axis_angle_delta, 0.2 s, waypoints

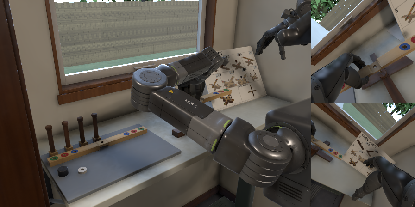R 439 -313 1182, 0 0 -100, 100 8 0, 96, tips 15 -12 123, 21 106 124, 4 106 125, -13 107 122, -28 104 102. L 525 29 1011, 0 -5 -100, -100 -9 1, 26, tips 15 -26 124, 23 -67 125, 6 -67 125, -10 -43 56, -22 -42 51. Base. Camera -246 672 1406, 79 -48 -37, -52 -85 -1

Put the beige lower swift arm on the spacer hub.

right position: -0.1 0.2 0.0; rotation: -0.92 -0.19 0.34 0.1; thumb: 0.0 0.0 0.0
left position: 0.1 -0.3 -0.3; rotation: -0.77 -0.64 0.00 0.4; gripper: 1.1; thumb: 0.3 -3.2 -1.3; index: -0.2 1.6 -0.5; middle: -0.1 1.7 -0.7; ring: 0.0 0.0 0.0; little: 0.0 0.0 0.0
base: 0.0 0.0 0.0
